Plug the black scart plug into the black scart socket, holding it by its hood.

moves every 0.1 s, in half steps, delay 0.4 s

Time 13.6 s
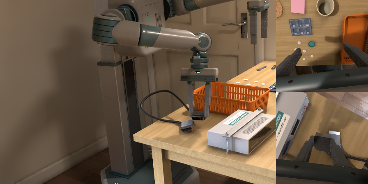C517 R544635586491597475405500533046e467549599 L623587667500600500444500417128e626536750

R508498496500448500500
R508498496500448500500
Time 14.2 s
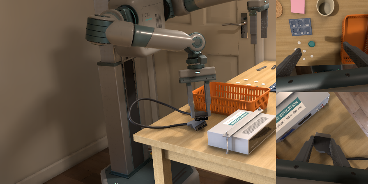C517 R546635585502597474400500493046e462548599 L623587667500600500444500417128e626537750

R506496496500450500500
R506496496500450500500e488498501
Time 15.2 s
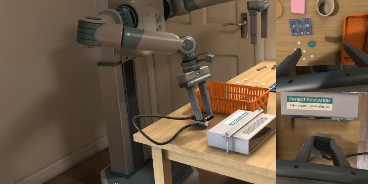C517 R549635583519597482430500428047e453549600 L623587667500600500444500417128e626536750

hold
hold
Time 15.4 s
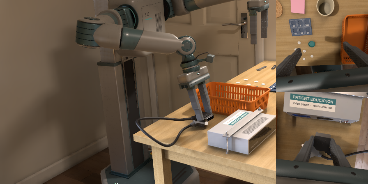C517 R549635582519597483434500425047e453550600 L623587667500600500444500417128e626536750

hold
R506504496498498500500
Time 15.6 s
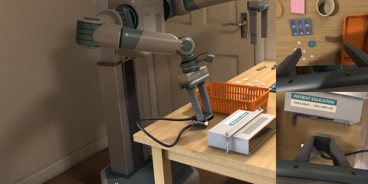C517 R549635582520597484435500424047e453550600 L623587667500600500444500417128e626536750

R515514489
R523524479500496500500
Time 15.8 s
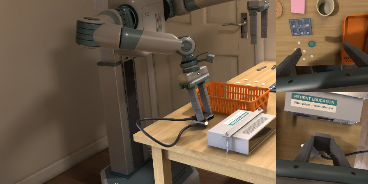C517 R549635582520597483435500424047e453550600 L623587667500600500444500417128e626536750

R529528475500494500500
R529526473
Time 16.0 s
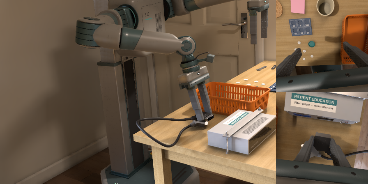C517 R549635582520597483435500424047e453550600 L623587667500600500444500417128e626536750

R529520475498496500500
R523512481
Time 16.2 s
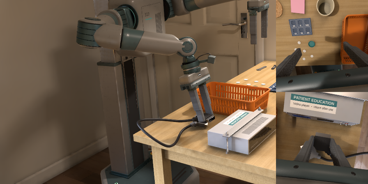C517 R551637581520597484436500423047e455550599 L623587667500600500444500417128e626536750

R519504485498498500500
R512498491
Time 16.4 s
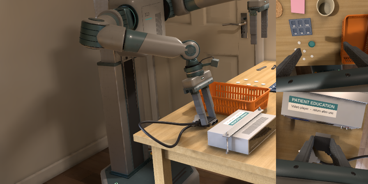C517 R553640578520597484437500422047e458551599 L623587667500600500444500417128e626536750

R508496494
R506496496
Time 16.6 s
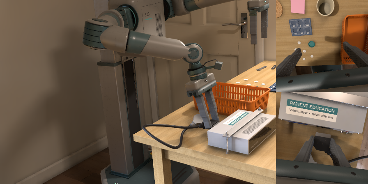C517 R555641577520597484438500422047e459551599 L623587667500600500444500417128e626536750

R508496496
R508498494
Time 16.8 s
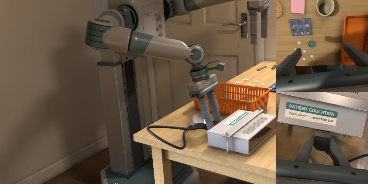C517 R557641575520597484438500422047e461552599 L623587667500600500444500417128e626536750

R510498494
hold
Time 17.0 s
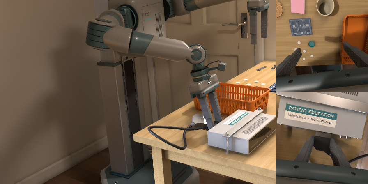C517 R557641575520597484438500422047e462552599 L623587667500600500444500417128e626536750

hold
R506498498
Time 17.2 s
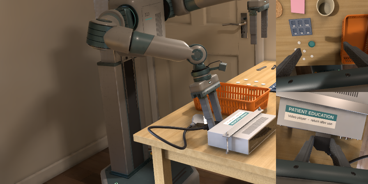C517 R558641574520597484438500422047e463552599 L623587667500600500444500417128e626536751

hold
hold
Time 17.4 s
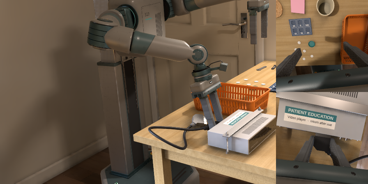C517 R558641574520597484438500422047e464552599 L623587667500600500444500417128e626536750

hold
R506498496498500498500
R508498494496500496500
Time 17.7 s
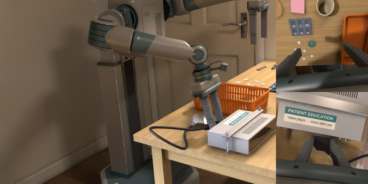C517 R558641574520597484438500422047e464552599 L623587667500600500444500417128e626536750

R510498492
R512498491e508496500
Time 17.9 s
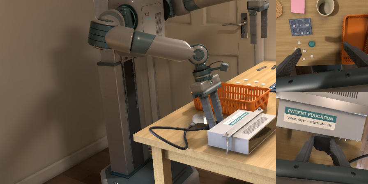C517 R558641574520597484438500422047e464552599 L623587667500600500444500417128e626537750

R515498489496498496500
R517498487
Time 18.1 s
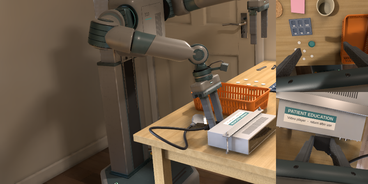C517 R558641573520597484438500422047e464552599 L623587667500600500444500417128e626537750

R519498487
R521498485494500494500
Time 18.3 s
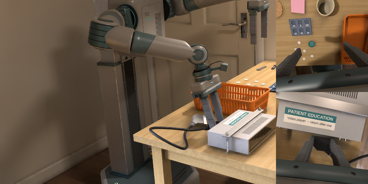C517 R559641573520597484438500422046e464552599 L623587667500600500444500417128e626537750

hold
hold
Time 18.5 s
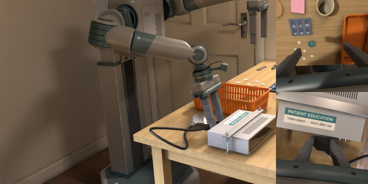C517 R559641573520597484438500421046e465551599 L623587667500600500444500417128e626537750

hold
hold
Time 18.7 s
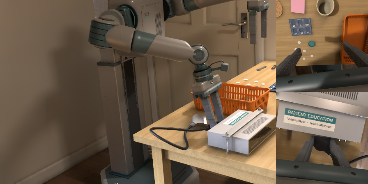C517 R559641573520596483438500421046e466551599 L623587667500600500444500417128e626537750

R512498491496498496500
R508498494498498498500
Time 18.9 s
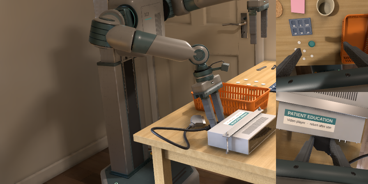C517 R559641573520596483438500422046e466552599 L623587667500600500444500417128e626537750

R506498496
R502498500500498500500
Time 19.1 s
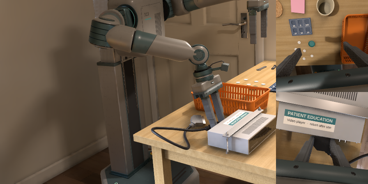C517 R559641573520596483437500422046e466552599 L623587667500600500444500417128e626537750

R500498502500498500500
R498496506502498502500
hold
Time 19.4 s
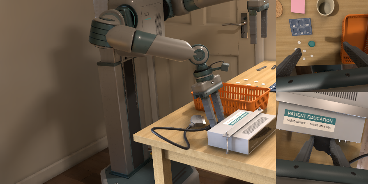C517 R559641573520597483437500422046e466551598 L623587667500600500444500417128e626537750

hold
hold
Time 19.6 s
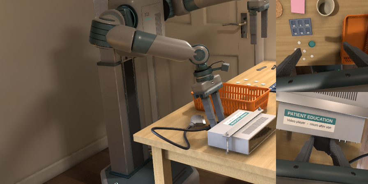C517 R559641573520597484437500422046e466551598 L623587667500600500444500417128e626537750

hold
R500498504500498500516 L500498504
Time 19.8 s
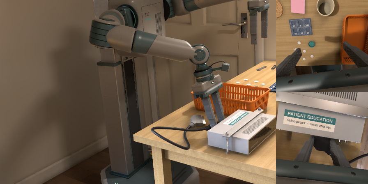C517 R559641573520597484437500422046e466551598 L623587667500600500444500417128e626537750

R502498502498498498500
L500498504
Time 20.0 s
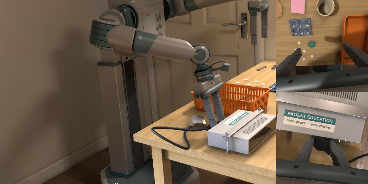C517 R559641573519597484437500422046e466551598 L623587667500600500444500417128e626537750

R500498500
hold
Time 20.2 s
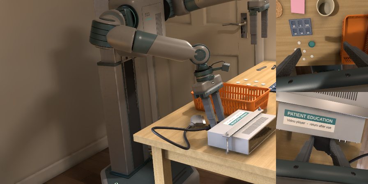C517 R559641573519597484437500422051e466551598 L623587667500600500444500417128e626536751

hold
hold
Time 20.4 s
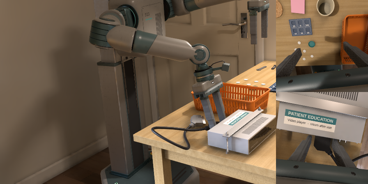C517 R560641573520597484438500422062e465551598 L623587667500600500444500417128e626536751

hold
R498498500
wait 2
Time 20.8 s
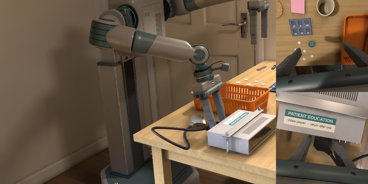C517 R560641573520597484438500421062e465551599 L623587667500600500444500417128e626536751

hold
R500490502
R498482502
R498462506 L498498504
R496444508502500502500
R494422510504500504500
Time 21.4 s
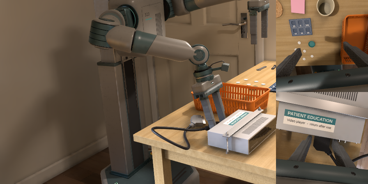C517 R559641572520597484438500421062e465551599 L623587667500600500444500417128e626537750

R492406510508500510500
R492396510511500515500e524456503
